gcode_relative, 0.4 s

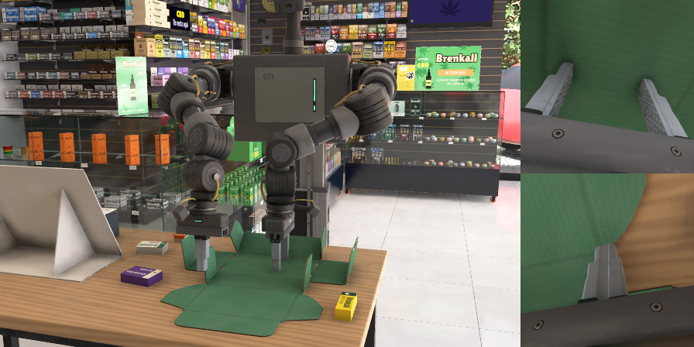R 665 -125 50, 11 -1 -99, -9 -100 0, 0. L 505 32 15, 0 0 -100, 100 -10 0, 70. Base. Camera 1850 252 494, -96 -19 -18, -19 98 -1

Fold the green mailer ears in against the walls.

T1 G91 G1 X-4.4 Y0.7 Z3.0
T2 G91 G1 X0.0 Y0.0 Z0.0 A0.0 B0.0 C0.0 S70.2
